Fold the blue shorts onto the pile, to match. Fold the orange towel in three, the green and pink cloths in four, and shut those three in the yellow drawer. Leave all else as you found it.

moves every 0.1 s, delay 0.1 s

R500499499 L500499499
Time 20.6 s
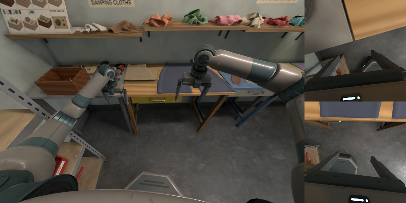C547 R556608359500600500600500491128e629550316 L439641380500600500600500490128e391605317

R500497499 L500497499
R500491499e499493501 L500491499e502492501
R500482499e499484501 L500482499e502483501
R500472499e499475501 L501472499e502474502
R500465498e499470501 L501465499e502469503
R500465498e499469501 L500464499e502468503
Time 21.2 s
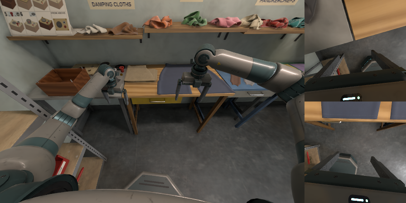C547 R556608359500600500600500491128e629549316 L439641380500600500600500490128e391603317

R500466499e499469501 L500466499e501468502
R500469499e499471501 L500469499e501470501
R500471499e499472501 L500471499e501471501
R501471499e499473501 L500471499e502472501
R501473499e499474501 L500472499e502472501
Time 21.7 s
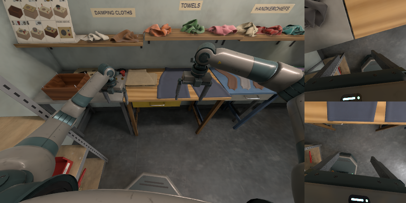C547 R556607359500600500600500491128e629550316 L439639380500600500600500490128e391604317

R501478499e499476500 L500477499e502474499
R500486499
hold
hold
hold
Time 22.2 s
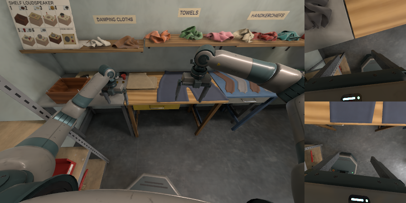C547 R556609359500600500600500491128e629551316 L439641380500600500600500490128e391605317

hold
hold
hold
B503497501
B508490502
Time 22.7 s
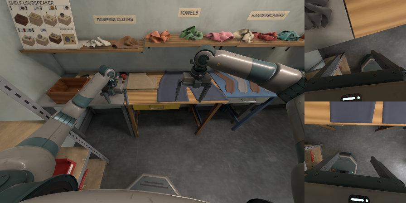C547 R556608359500600500600500491128e629551316 L439641380500600500600500490128e392605317

B514483504
B520476505
B525470507
B530464508
B535459509
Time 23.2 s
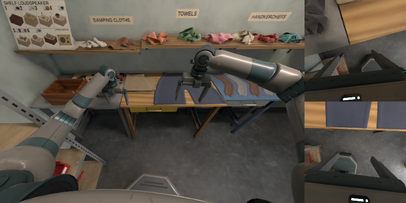C547 R556609359500600500600500490128e628551314 L439641380500600500600500490128e390605316

B539454510
B541451511
B544448512
B546446512
B547444513
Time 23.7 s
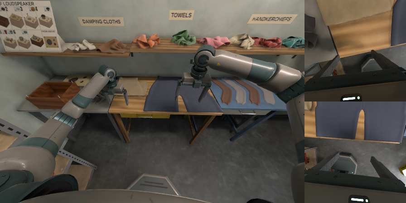C547 R556608359500600500600500491128e629551316 L439641380500600500600500490128e391605317

B547444513
B546445512
B545447511
B542450511
B540453511
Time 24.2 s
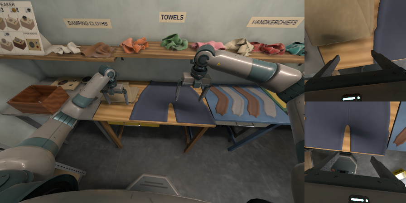C547 R556609359500600500600500491128e626551313 L438641380500600500600500490128e388605315

B536457510
B532462509
B527468507
B522474506
B516480504
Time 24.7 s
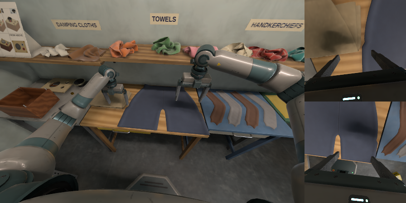C547 R556609358500600500600500491128e627551314 L438641380500600500600500490128e389605315

B511487503
hold
hold
hold
hold
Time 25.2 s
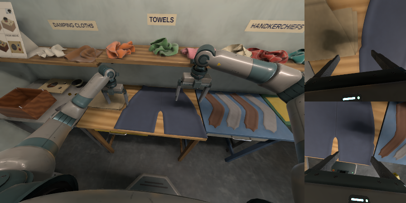C547 R556608358500600500600500491128e629551315 L438641380500600500600500490128e391605316

hold
hold
hold
hold
hold
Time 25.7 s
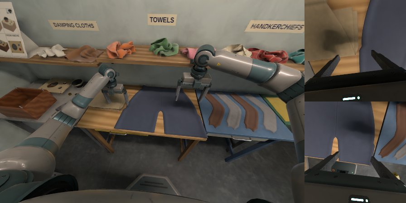C547 R556609359500600500600500491128e629551316 L439641380500600500600500490128e391605317

R488509509507499500492 L501499491501500500492e493497497
R476518519514498500484 L502498482502500500484e484494493
R465527527519496499500 L503498476e477491490
R460528530522496499492 L502498473503500500492e475488489
R459527532523496499500 L502499473e475486490
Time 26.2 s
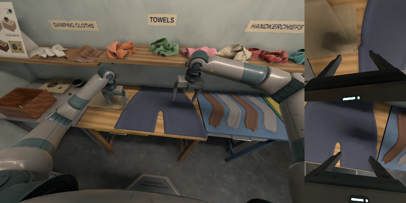C547 R548615366501599516600500493104e624555319 L439641374500600502600500490104e385603314

R460527534523496500492 L502499473502500499492e476485490
R461526535523495500500 L503499474502500499500e477484491
R461525536523495500492 L503498475502500499492e478483492
R461524536523495500500 L502498476502500499500e479482493
R461522537524496500492 L502498477502500499492e480482493
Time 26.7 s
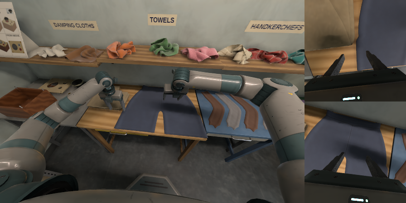C547 R532626380500589545600501499088e613564325 L440641365500600506600500491088e376596310

R462521538524496500500 L501499478502500499500e484487492
R463520539523496500496 L501499479502500499496
R463518540518496500500 L502500480502500499500
R464518540512496500496 L501500481502500499496
R464516542507496500500 L501501482502500499500
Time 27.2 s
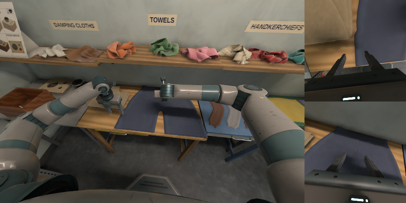C547 R518634394497575566600500504072e603572328 L441641357501600509600500491072e371593307

R465516543505496500496 L501502483502500499496
R465515544505496500500 L501504483502500499500
R465515545505496500496 L501505483502500499496
R466514546504497500500 L501506483502500499500
R466513547504497499496 L501507484502500499496
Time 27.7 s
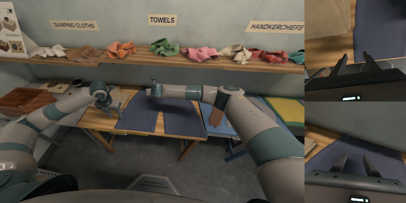C547 R504641411494571570600499509064e587577332 L441643351502599512600499491064e367594302

R467512548504497499500 L500509485502500499500
R467512548504496500496 L500509485502500499496
R468511550504496500500 L501510486502500499500
R469509549504497500496 L501510487502500499496
R472507545504497500500 L501510489502500499500
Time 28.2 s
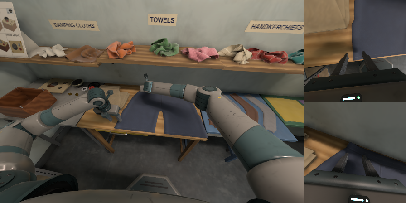C547 R491647431492568573599497514052e567579334 L441647345504599515600498491052e365595297

R476504539504498500500 L500509491502500499500
R480503535503498500500 L500508492
R486501525503499500500 L501505493
L501502496
R498498505
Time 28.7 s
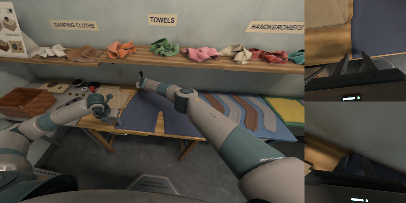C547 R482649445490566575599497516052e541580331 L441650342505598517600497491052e363596294

hold
hold
hold
hold
hold
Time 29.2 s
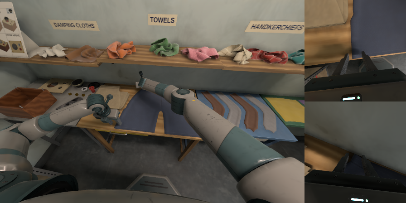C547 R481649447490565575599497516052e537580330 L441650342505599517600497491052e363596293

R502497497
R503497496 L501499498
R503496496
hold
hold
hold
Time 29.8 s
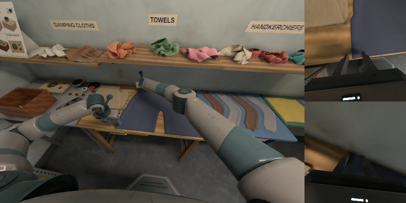C547 R481649446490565576599496516052e539580331 L441650342505599517600497491052e363596293

R502499498
R502502498 L501502499
R502505498 L501505499
R501507499 L501508498
R501508499 L501509498
R501508499 L502509498501500500500
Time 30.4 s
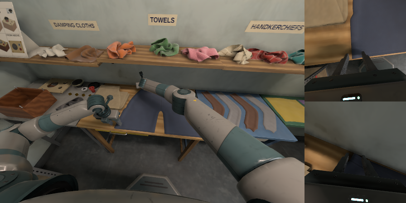C547 R482650446490565575599497516052e538581330 L441652342505599516600497491052e363597293

R502508499 L502509498
R503509499 L502509498
R502508498 L502508498
R501505498 L501506499
hold
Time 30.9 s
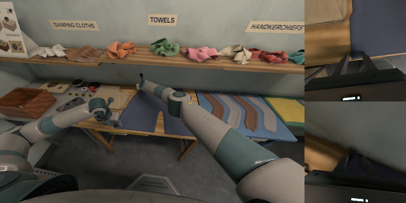C547 R482654447490565575599497516052e533583328 L441656341505598517600497491052e363598291

R502499497
hold
hold
hold
hold
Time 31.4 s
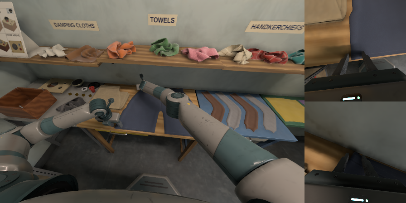C547 R482655447490565575599497516052e531583327 L441657342505598517600497491052e363599291

hold
R501499497 L501500498
R501501497 L501501498
R501501497
hold
L501500499
hold
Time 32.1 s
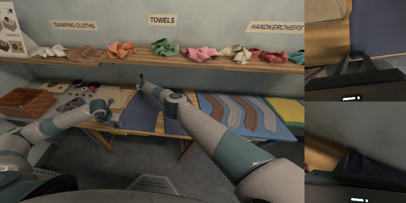C547 R482656448490565576599496516052e529584327 L441657341505598517600497491052e363599291

hold
hold
R502499497500499500494 L501500499500500500494
R503499497500499500488 L501500499500500500488
R503500497 L502500499
R504500497500500501493 L503500499500500500493
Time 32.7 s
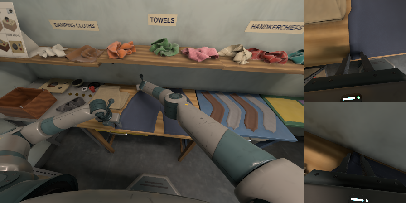C547 R482656448490565576599496517040e529584327 L441658341505598517599497491040e363599291

R505500497 L504500499
R506500497500500501494 L505500499500500500494
R508500498 L506500499
R508500498499500500494 L506500498500500500494
R509501498 L506500498
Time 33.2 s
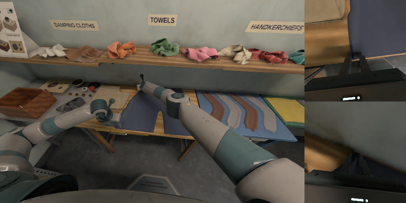C547 R483656448489564576598497517027e532584328 L443658341505598517599496491027e364600292

R509501498499500500494 L506500498500500501494
R510501498 L507500498
R511501499500501500492 L508500499500500500492
R512501499500501500492 L509500499500500500492
R512501499 L509501498
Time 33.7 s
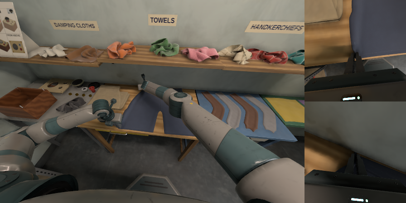C547 R485656448489565575598497517009e535584329 L445658341505598517600497491007e366601293

L507501498500500500495
hold
R506501498
hold
hold
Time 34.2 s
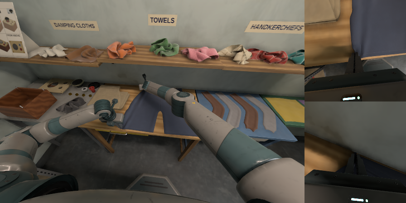C547 R487656448489564576599497517009e538584330 L447657341505598518600496491003e367603294

hold
R506494497500502500500 L504492498499501501500
R509488496501503501500 L507484498
R511482496502505502500 L510476498500500502500
R512478495503505502500 L512472498500500503500
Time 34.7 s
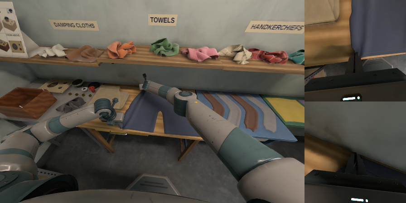C547 R489653447491564576599497514009e544583331 L449654340505598517599497490003e369602296

R512477494503505502500 L514470497e515495524
R513478495502505502500e521497504 L516469497500500502500e515489529
R514479496502505502500e519497504 L519469497e515480533
R516481497 L522468497500500501500e514472538
R517480497501503501500 L527467497e517467541
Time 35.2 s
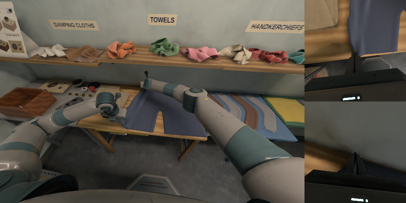C547 R493646446494562579600500508009e552581333 L454643340502598518600500491003e373599305

R520480497501503500500 L530467497e521464543
R521481496501503500500 L534467496e525461544
R522482496501504500500 L536468495e529460544
R522484496501503500500 L538470495e531458543
R522486497501503500500 L539473495e532458540
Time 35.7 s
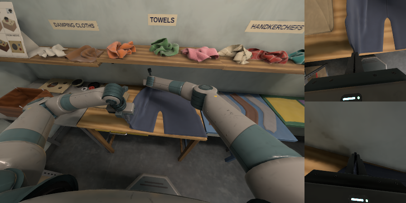C547 R501638445498560580600500503009e563577334 L467630339502598518600500491003e384582325

R522489497501503500500 L539476495e534456537
R522490497 L539479495e536456534
R522491496501502500500 L540481495e539465530
R523491496501502500500 L541482495e542468527
R522492496501502500500 L543483495e544469525
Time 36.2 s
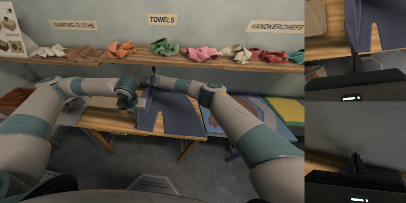C547 R508635444500560580600500500009e570576335 L481622338502598518600500490003e396569336

R522493497501502500500 L544484495
R523494497501502500495 L545486494
R523495497500502500500 L546488494
R523496496500502500500 L547490494e549480515
R522497496500502500500 L546492494e549478512
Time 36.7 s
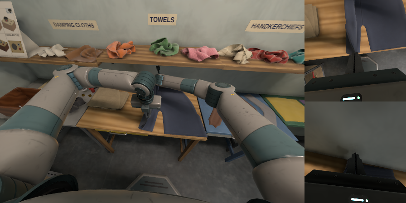C547 R517633443502559581600500497003e578574334 L498617336502599517600500491003e415560345

R516498497 L534494495e535481508
R510498498 Le518490504
hold
L501499499
hold
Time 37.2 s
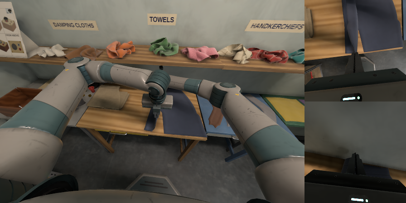C547 R522632443503559581600500496003e582574333 L509615335502598517600500490003e427553349

hold
hold
hold
R500499499
hold
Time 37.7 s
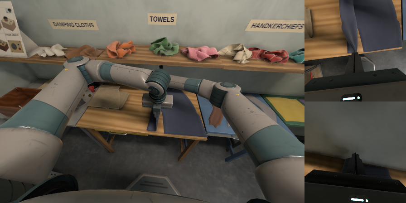C547 R522632443503559581600500496003e582573333 L509615335502598517600500490003e427553349

hold
R499499499
hold
R500499499
R501498499 L500492500
R501495499501501500500 L501475502
R502492498502502500500 L503459503501500500500
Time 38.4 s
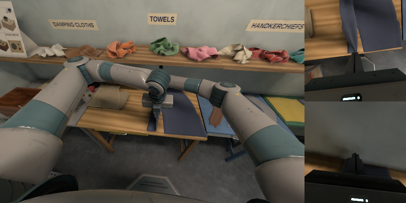C547 R522632443504559581600500496003e582574333 L509614335502598517600500490003e428553349

R504490497 L505451503
R506490497502503500500 L506453502502500500500e507457499
R509492498502503500500 L508460502e507455498
R510493498502503500500 L510468501502500500500e508461498
R511495497502502500500 L511477501
